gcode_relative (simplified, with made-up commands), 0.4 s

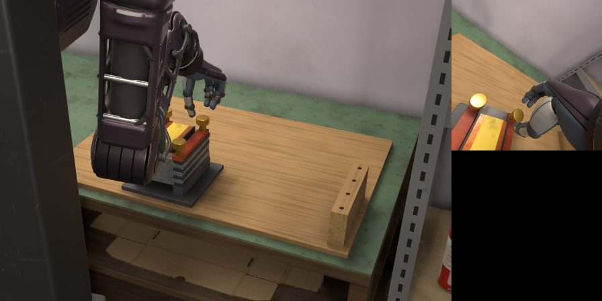R 432 -124 156, 0 0 -100, 89 -46 0, 36, tips 12 15 104, 20 64 105, 5 64 105, -8 34 55, -18 33 50. Base. Camera -607 -414 700, 84 19 -51, 23 -97 1

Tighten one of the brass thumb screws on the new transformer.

G91 G1 X1.1 Y-0.2 Z-0.2 A0.1 B0.0 C5.0 S34.5
M100 (thumb) 0.5 3.4 -0.5
M100 (index) -0.5 -1.5 0.0
M100 (middle) 0.0 -1.5 -0.5
